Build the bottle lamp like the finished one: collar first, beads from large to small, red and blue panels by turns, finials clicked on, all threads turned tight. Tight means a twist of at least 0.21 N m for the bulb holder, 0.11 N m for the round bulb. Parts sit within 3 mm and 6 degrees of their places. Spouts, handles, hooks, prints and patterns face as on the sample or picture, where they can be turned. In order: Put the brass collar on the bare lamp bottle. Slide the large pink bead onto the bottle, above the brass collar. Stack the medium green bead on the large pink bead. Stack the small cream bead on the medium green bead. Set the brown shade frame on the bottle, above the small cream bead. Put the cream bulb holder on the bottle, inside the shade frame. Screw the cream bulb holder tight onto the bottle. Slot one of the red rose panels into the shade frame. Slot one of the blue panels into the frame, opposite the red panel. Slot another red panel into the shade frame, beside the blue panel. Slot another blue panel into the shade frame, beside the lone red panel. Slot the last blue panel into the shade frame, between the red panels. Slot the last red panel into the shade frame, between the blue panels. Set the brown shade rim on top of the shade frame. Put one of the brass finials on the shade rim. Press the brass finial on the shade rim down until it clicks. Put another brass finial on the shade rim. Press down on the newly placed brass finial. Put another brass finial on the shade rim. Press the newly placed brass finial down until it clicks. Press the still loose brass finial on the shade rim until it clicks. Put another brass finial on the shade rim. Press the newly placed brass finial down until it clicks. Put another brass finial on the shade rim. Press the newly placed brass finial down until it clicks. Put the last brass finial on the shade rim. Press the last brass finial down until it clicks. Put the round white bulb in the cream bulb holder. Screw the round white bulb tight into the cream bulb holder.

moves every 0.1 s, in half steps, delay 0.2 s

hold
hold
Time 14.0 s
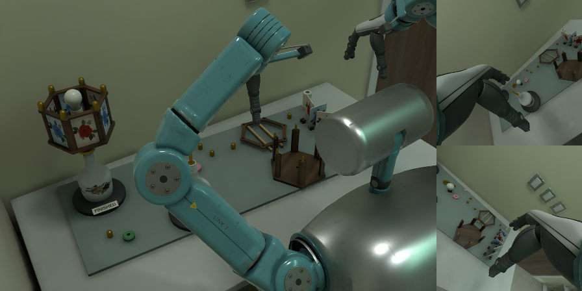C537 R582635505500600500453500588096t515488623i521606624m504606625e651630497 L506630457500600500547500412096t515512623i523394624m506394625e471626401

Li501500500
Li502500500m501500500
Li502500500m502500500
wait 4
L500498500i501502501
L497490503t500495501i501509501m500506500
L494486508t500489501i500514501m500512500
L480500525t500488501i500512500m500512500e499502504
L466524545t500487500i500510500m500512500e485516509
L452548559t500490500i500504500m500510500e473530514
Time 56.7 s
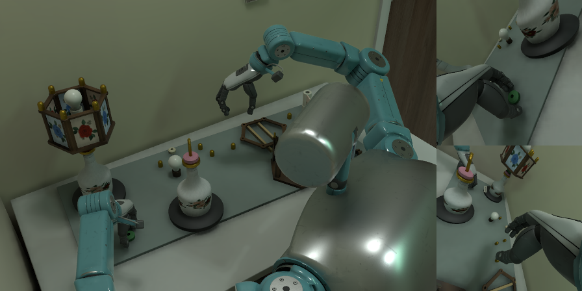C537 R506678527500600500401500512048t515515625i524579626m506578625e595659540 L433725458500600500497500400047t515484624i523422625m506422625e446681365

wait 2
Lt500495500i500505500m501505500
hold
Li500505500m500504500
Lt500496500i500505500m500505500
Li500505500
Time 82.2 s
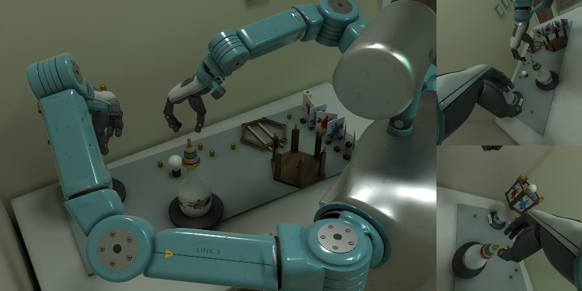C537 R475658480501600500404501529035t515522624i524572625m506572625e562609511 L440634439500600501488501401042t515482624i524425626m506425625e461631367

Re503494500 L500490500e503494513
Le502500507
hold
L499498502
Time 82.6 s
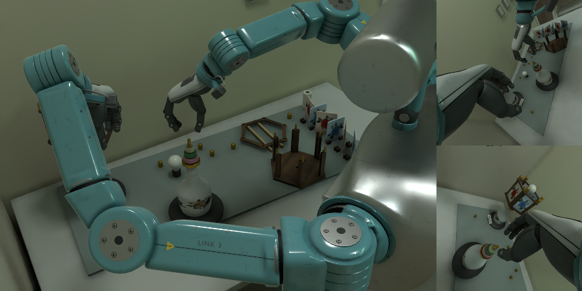C537 R475658480500600500404500529035t515522624i524572625m506572625e562608510 L440633439500600500488500401042t515482624i524425626m506425625e461629368

hold
hold
hold
R502490501t500499500m500501500 L504490501t500497500i500503500m500502500
R509480505 L509480505m500501500
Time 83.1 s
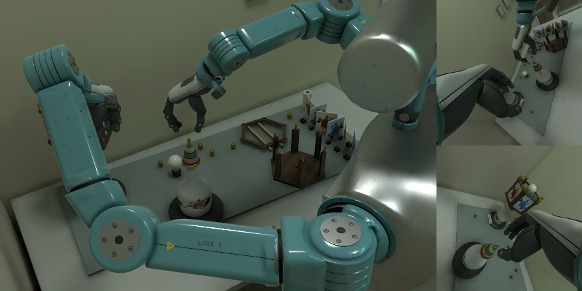C537 R475658480500600500404500529035t515522624i524572625m506572625e562607510 L440633439500600500488500401042t515482624i524425626m506425625e461629369

R529474516500498500500 L526480521500502500500t501492499i499505499m500503499
R551478529500496500500 L547490538500504500500t500499500i500502500m500501500
R576492543500494500500 L568510553500506500500t500495499i499503499m500503500
R589508552500492500500e593506557 L579526562500508500500t500502501i500499500m500501501
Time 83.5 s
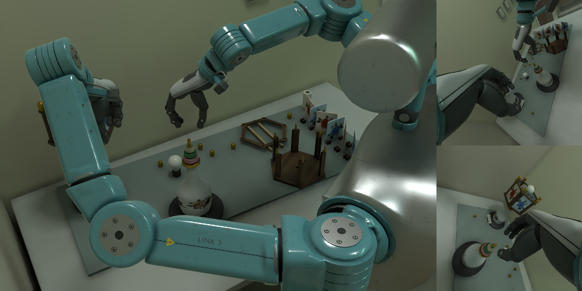C537 R479654482500600500404500528036t515521624i524572625m506573625e568606514 L444630442500600500487500401034t515477624i524429625m506427625e462628372

R595522554500492500500e602512555 L582538564500510500500
R596528553500492500500 L582542564500510500500
R596532553500492500500 L580546563500510500500t500501500
R595534554498490499500 L580548563500510500500
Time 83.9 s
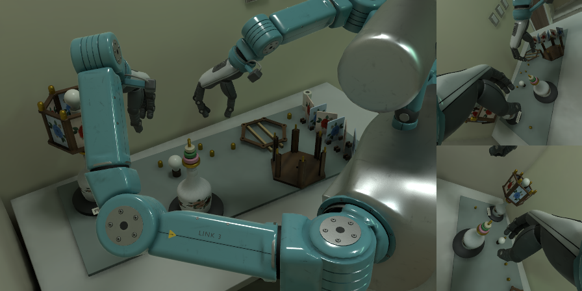C537 R500657494499600500402499522036t515521624i524572625m506573625e588609525 L462637456500600500480500402035t515478625i524428625m506428625e463633379

R594536553498490499500 L580548563501510498500
R592538552501492498500 L580550563501510498500
R592538552501492498500 L579550562500510500500
R594540553498490499500 L579552562500510500500
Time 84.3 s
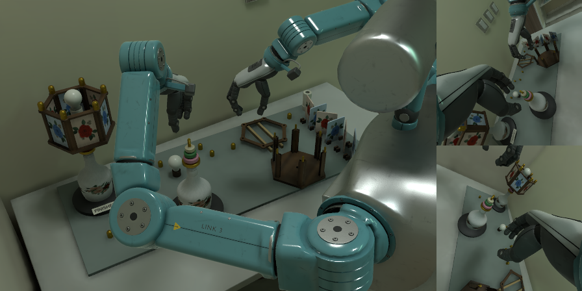C537 R518663504499600500401499516036t515521624i524572625m506573625e612618531 L477645468500600500474500404035t515479625i524428625m506428625e467639389

R594542553498490499500 L579552562500510500500
R592544552500492500500 L576552562501510498500
R589544552501492498500 L576554562501510498500
R588548551501492498500 L576556559500510500500
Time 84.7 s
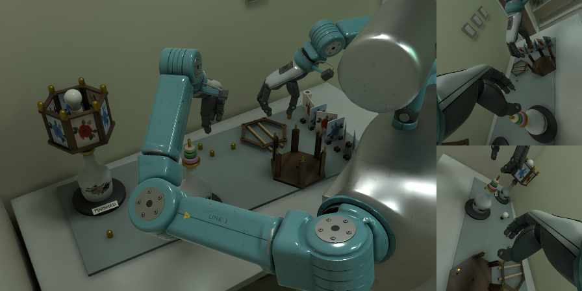C537 R540673516499600500400499509036t515521624i524572625m506573625e636628527 L496658483500600500466500406035t515479625i524428625m506428625e473644400

R586554549500492500500 L576556559500510500500
R581558546500492500500 L577556560502510501500e540504546
R565558537501492498500e550522464 L576558559502510501500e534486541
R547556528501494498500 L574560558501510498500e534476541
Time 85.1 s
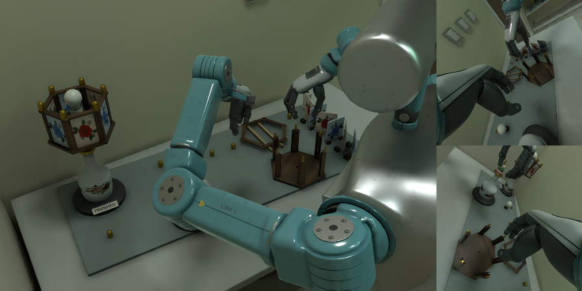C537 R556683525499600500400499504036t515521624i524572625m506573625e654634517 L510668494500600499460500408035t515479625i524428625m506428625e482648411

R526544516 L570566557501510498500e540476543
R512532507 L565566553500510500500e546478542
R504516501 L552564540502508501500e542486537
L537560530503504500500e534496525
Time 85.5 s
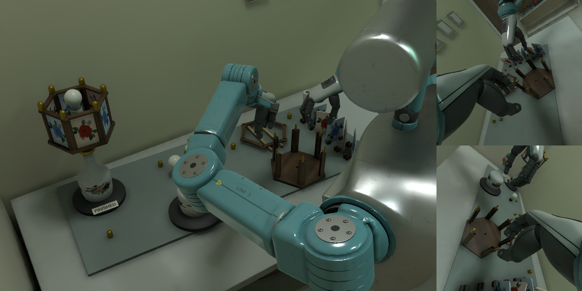C537 R565693530499600500400499500036t515521624i524572625m506573625e658637514 L526682506500600499453499412035t515479625i524428625m506428625e491643420

L519544518501502498500e521502515
L508528506e511508506
L502514501
hold
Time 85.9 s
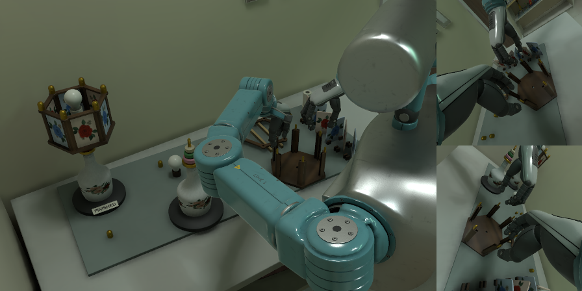C537 R565695530499600500400499500036t515521624i524572625m506573625e658637514 L533693511500600499450500413035t515479625i524428625m506428625e496643424

hold
L499500502
hold
hold
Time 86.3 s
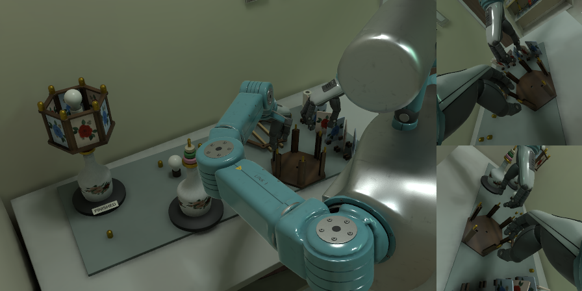C537 R565695530499600500400499501036t515521624i524572625m506573625e658637514 L533694511500600500450500413035t515479625i524428625m506428625e496644424

hold
R499508502 L500508500
R499518502 L500518500
R499532502 L500534500
R498542499 L500544500
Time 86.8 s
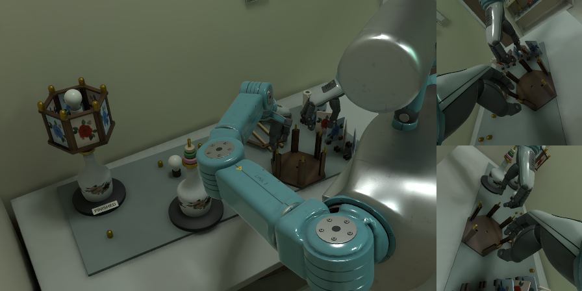C537 R565696530499600500400499501036t515521624i524572625m506573625e658637514 L533696511500600500450500413035t515479625i524428625m506428625e497645424

R500546500498498499500 L500546500
R500542500 L498542499
R500532500500500500500 L500532500
R500522500 L500522500
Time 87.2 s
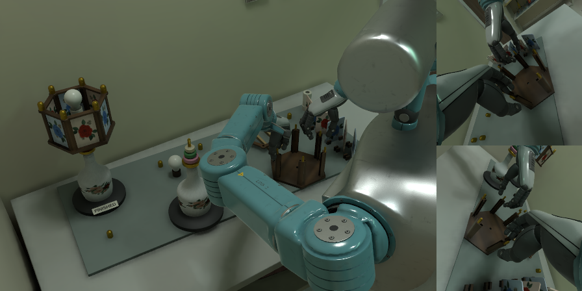C537 R565705530500600500400500500036t515521624i524572625m506573625e655636516 L533705511500600499450500413035t515479625i524428625m506428625e498650423

R500510500 L500512500
hold
hold
hold
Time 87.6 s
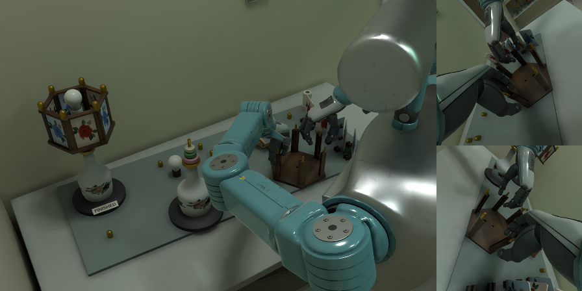C537 R565708530500600500400500500036t515521624i524572625m506573625e655636517 L533708511500600500450500413035t515479625i524428625m506428625e499652423

Rt500506500i500495500m500495500 Lt500494500i500504500m500505500
hold
Ri500495500m500495500 Lt500494500i500504500m500505500
Rt500505500i500495500m500495500 Lt500495500i500504500m500506500
Rt500504500i500495500m500495500 Lt500495500i500504500m500505500
Rt500504500i500495500m500495500 Lt500495500i500504500m500506500
